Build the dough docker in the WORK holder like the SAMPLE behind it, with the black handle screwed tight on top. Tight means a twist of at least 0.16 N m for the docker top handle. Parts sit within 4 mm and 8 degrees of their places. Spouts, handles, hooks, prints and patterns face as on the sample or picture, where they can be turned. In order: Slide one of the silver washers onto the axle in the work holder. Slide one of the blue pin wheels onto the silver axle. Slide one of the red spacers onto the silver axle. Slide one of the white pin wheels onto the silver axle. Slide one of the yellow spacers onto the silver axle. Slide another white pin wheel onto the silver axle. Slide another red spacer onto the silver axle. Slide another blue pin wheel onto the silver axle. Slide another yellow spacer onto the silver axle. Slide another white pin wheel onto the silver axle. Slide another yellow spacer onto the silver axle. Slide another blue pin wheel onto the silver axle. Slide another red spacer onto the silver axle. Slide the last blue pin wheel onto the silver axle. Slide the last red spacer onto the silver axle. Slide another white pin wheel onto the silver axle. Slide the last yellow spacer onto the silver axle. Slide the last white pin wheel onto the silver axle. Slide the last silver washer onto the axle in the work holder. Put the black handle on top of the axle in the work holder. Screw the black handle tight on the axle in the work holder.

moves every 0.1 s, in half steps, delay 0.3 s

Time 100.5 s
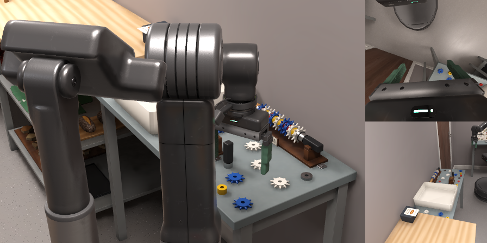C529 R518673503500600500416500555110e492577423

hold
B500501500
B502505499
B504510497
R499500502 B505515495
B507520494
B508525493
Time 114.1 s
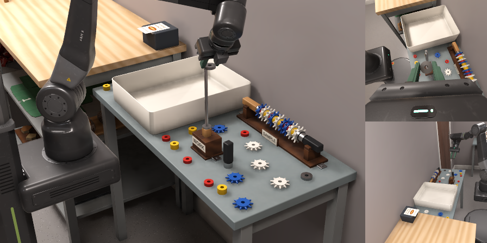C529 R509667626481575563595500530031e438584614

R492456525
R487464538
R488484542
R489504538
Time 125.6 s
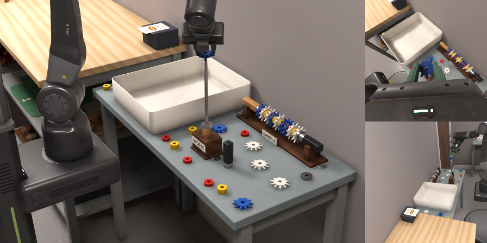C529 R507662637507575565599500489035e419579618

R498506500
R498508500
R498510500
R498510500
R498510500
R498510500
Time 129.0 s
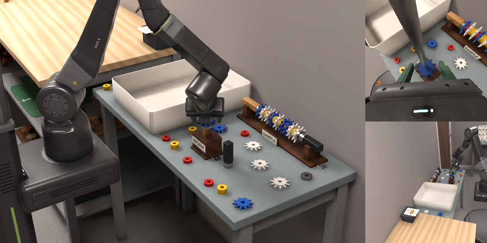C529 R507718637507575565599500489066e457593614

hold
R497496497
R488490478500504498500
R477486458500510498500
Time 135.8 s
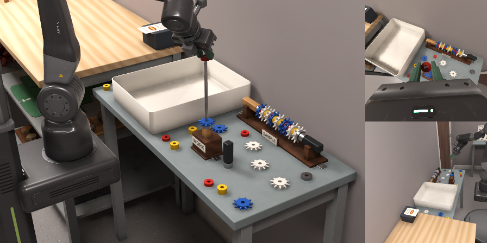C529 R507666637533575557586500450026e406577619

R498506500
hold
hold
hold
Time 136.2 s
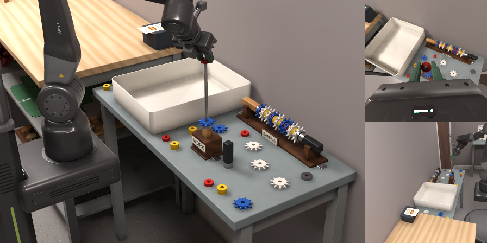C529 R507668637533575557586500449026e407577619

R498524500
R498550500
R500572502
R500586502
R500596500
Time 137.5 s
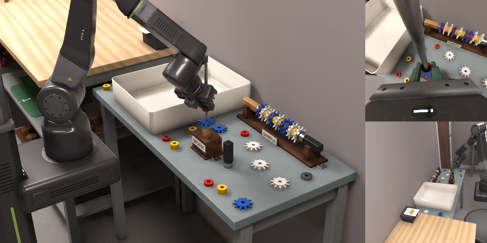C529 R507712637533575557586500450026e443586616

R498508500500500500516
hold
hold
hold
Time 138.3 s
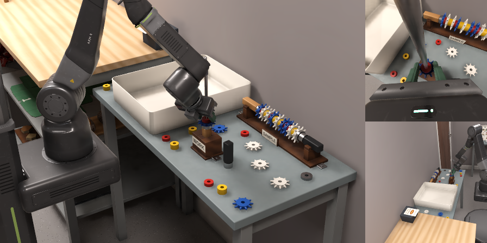C529 R507717637533575557586500449042e448588615

R499490480500500500530
R499482455500502500500
R514484433
R534492421500504500500
R552502419
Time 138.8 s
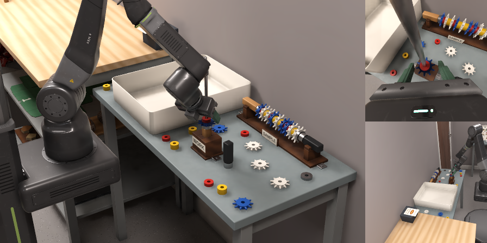C529 R508714630534575557586500449072e446587613

R562506427498506500500
R570510435498508500500
R577514444500508498500
R581520451500508498500
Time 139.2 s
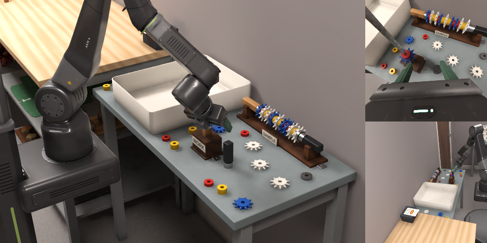C529 R518715614535576556584501446072e452591605

R582526457500510500500
R579536460500512500500
R575544461498510499500
R568550458498510499500
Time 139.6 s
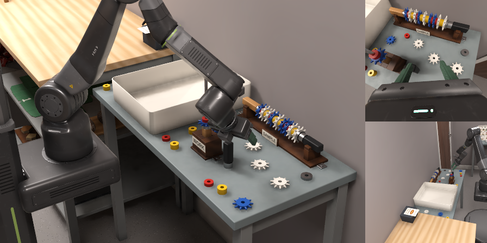C529 R536719603538575553581501441072e464599599

R562554458500510498500
R550550463500508498500
R538544470500506498500
R522532480500504498500
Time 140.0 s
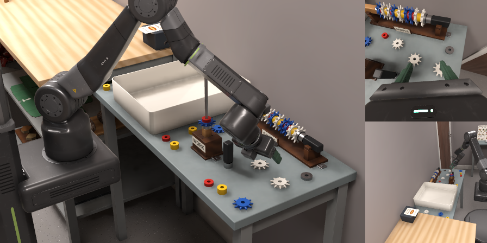C529 R553732592542576550576500435072e476612593

R510520489
R503510495500502500500
R501506498
hold
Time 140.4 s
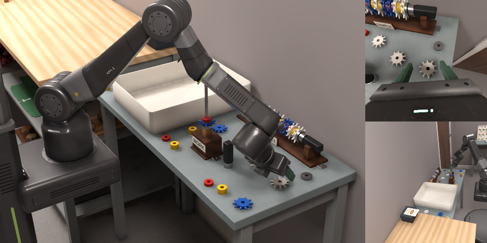C529 R557738588544575549574500433072e481619589

hold
hold
R499510502
R500522502500502500500
R500520500
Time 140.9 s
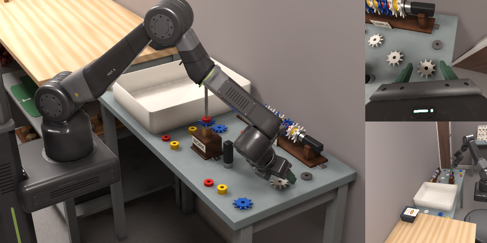C529 R558739588544576549574500433072e482620589

R498510500
R498502500
hold
R498498500500500500460
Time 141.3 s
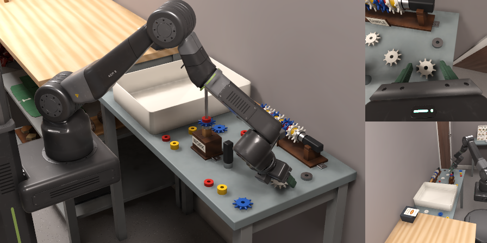C529 R558743588544576548573500432072e484623588

R498498500500500500460
R498498500500500498460
R498498500500500498468
hold
R500502502
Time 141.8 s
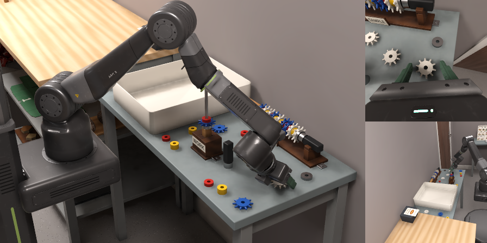C529 R558744588544576548573500432051e484623588

hold
hold
R498498500500500500490
hold
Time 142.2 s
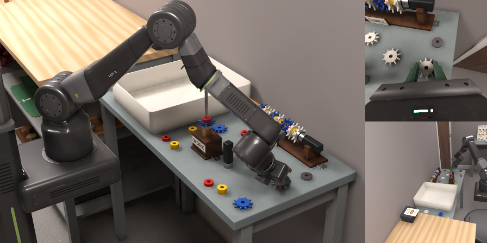C529 R558743588545575548573500432036e484623588

R493488506
R484468512
R474444521
R464426530
R459416535
R460412537
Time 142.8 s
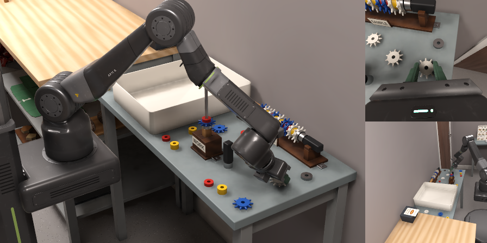C529 R556739589545575548573500432036e480617590

R463410534
R467408531500498500500
R468406529
R468406529
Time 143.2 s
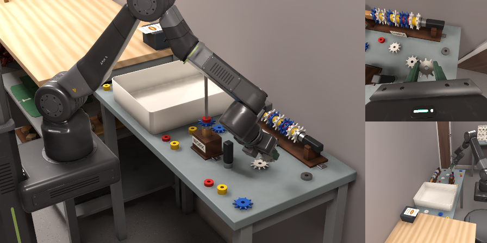C529 R548721597545575548573499432036e467602598

R470406528
R470406530
R468406531
R467408533
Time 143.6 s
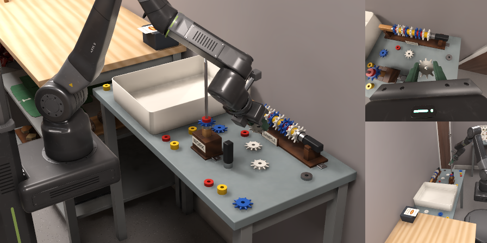C529 R541700603545575548574499432036e451590606

R464412536
R458416539
R452422547
R445432553
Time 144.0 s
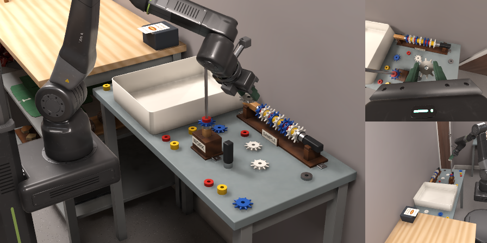C529 R535680610545575548574499432036e434582612

R438446559
R433460562
R433476562
R439492554
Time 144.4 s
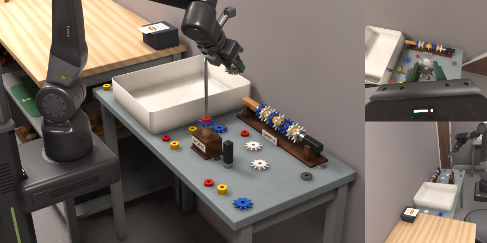C529 R524664621545575548574499432036e414578618

R453502543
R470508528
R484508516
R494508508
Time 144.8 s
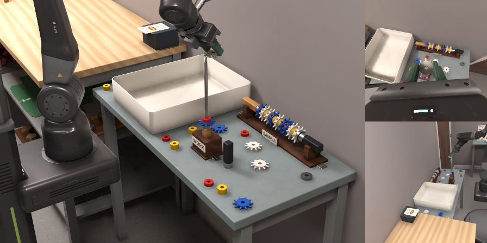C529 R510660634545575548574499432036e399577620

R497504503
R498502500
hold
hold
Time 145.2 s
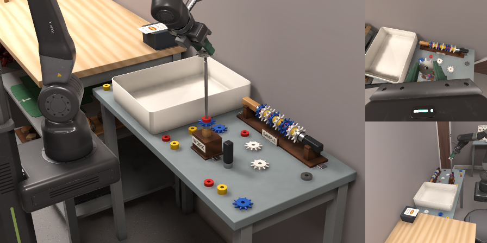C529 R507662637545575548574499432036e397577620

hold
hold
R502500500
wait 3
R500502502
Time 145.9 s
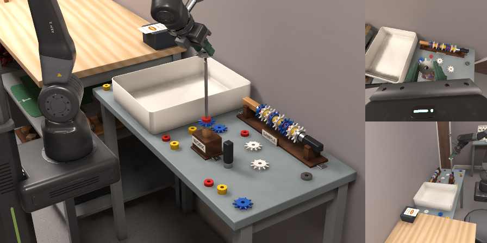C529 R507662637545575548574499432036e397577620

hold
R502506500
R500508500
R500510500
R498510500
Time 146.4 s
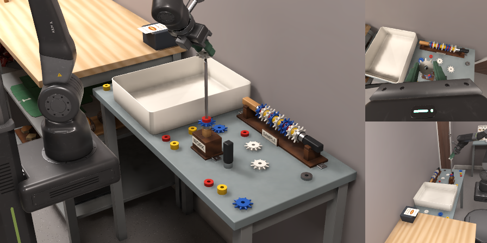C529 R508662637545575548574499432036e398577620

R500510500
R500510502
R500510502
R498510500
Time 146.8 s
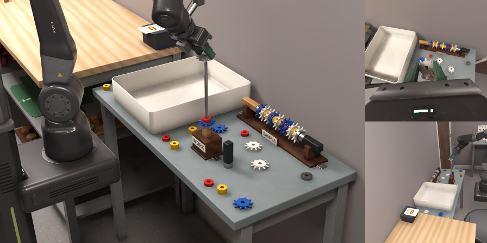C529 R508665637545575548574500432036e399577620

R498508500
hold
hold
R500500500
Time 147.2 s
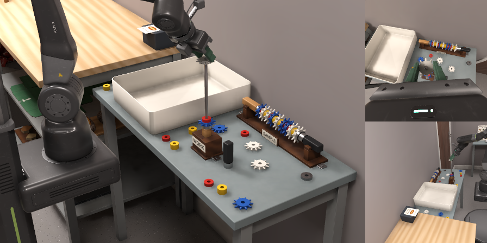C529 R508667637545575548574499432036e400577620

hold
R498510500
R498530500
R500554500
R502576500
R500590500
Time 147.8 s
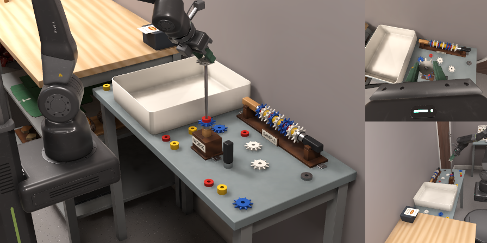C529 R508670637545575548574500432036e402577620

R500594500
R498592500
R498592500
R498586500
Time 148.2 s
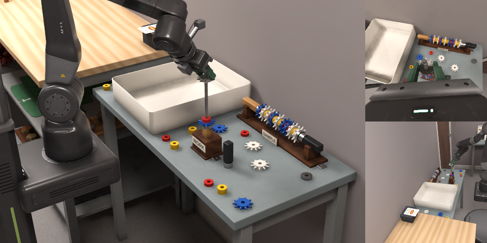C529 R508689637545575548574500432036e416578620

R500572500
R498552500
R498532500
R498518500
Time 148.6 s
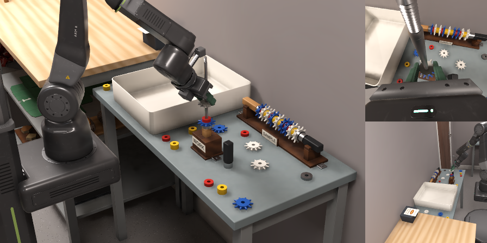C529 R508706637545575548574500432036e434582618

R498510500
R498504500500500500530
hold
R500500500
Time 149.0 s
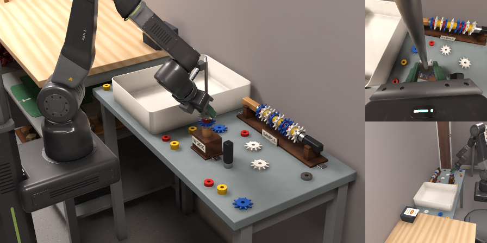C529 R508713637545575548574500432036e440584617

hold
hold
hold
hold
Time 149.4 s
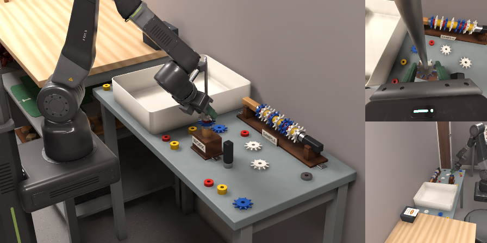C529 R508714637545575548574500432066e441585617

hold
R481492488502500500500
R460486479503502497500
R437496479503504497500
R420514487503506497500
R420536503
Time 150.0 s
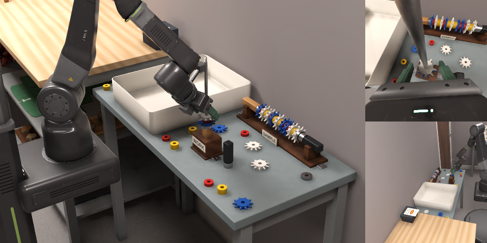C529 R504712634546574549573500432066e437583616

R431554521500502500478
R451568533499502502500
R466572537497502503500
R479568532497500503500
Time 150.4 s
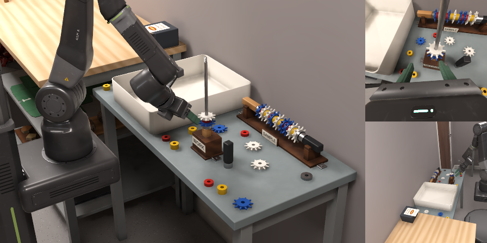C529 R489717634548573549571500430066e439584612

R488556526
R494540516
R496524509500500500500
R497512505
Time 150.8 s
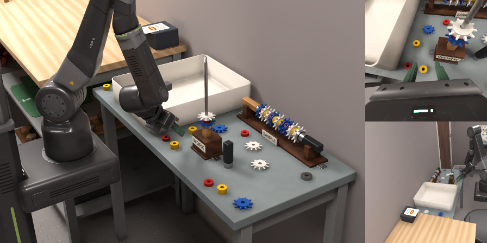C529 R483733641547575546570500429044e461596608

R499506502
hold
R498500500
hold
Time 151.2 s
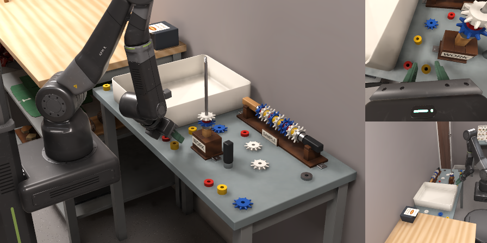C529 R482738643547575546570500429044e467601606

hold
R499516502
R497532503
R498530500
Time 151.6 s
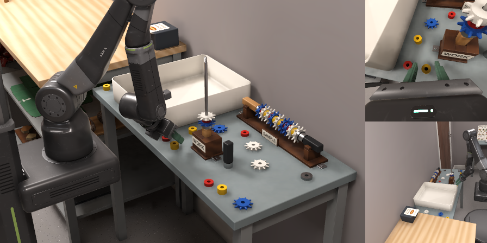C529 R482738643547575546570500429044e468601606

R498516500
R498506500
R498502500
hold
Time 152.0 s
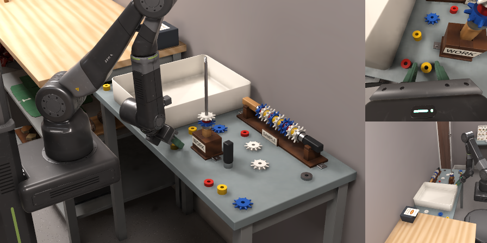C529 R482744643547575546570500429044e476609603

R498500500498500500475
hold
R499498502500500500500
hold
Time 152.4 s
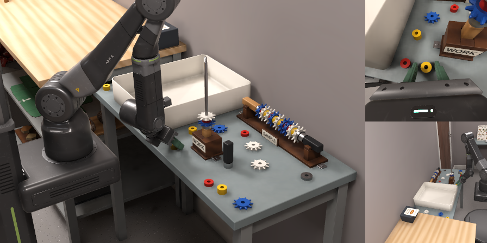C529 R482744643547575546570500429044e476609603

hold
hold
hold
hold
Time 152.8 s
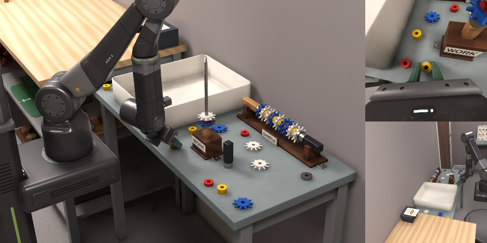C529 R482744643547575546570500429027e476609603

R500474500503496497490
R502444500507490494500
R500418500510480491500
R497402503510474491500
R495394503509474494500
R495392505507476494500
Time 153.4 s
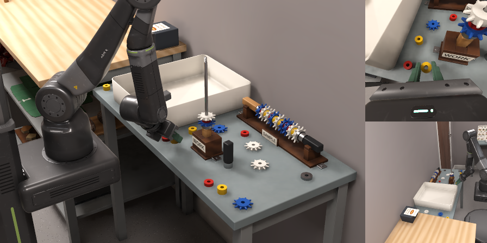C529 R483733643546571554576500435027e463597606

R497394505505478497500
R501394504504478499500
R504394501502480500500
R506394500500482500500
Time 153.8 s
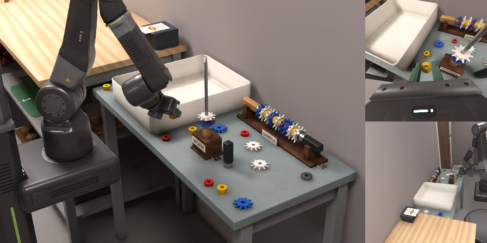C529 R482706644536566566588500452027e431581615

R510396500498480500500
R518398498498480500500
R528400495497482503500
R535404493495480503500
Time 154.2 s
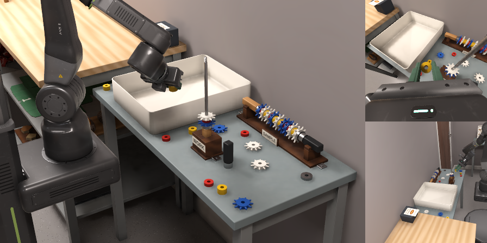C529 R484683644526566570594499466027e406577619

R549414490492480502500
R563430486490480502500
R570460483490484502500
R570488483490488500500
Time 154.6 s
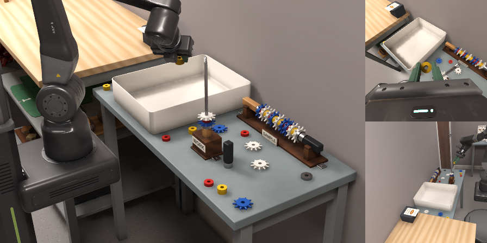C529 R493663641514571569598500480027e402577620

R552506487494492500500
R529514493496496499500
R511512495
R504508499
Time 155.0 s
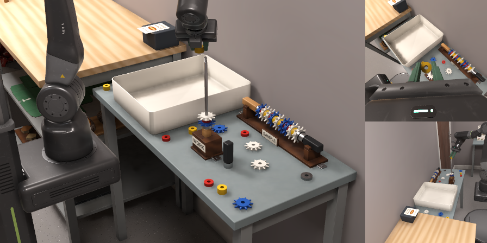C529 R505660638508575566599500488027e416578618

R500504500500500500500
hold
hold
hold
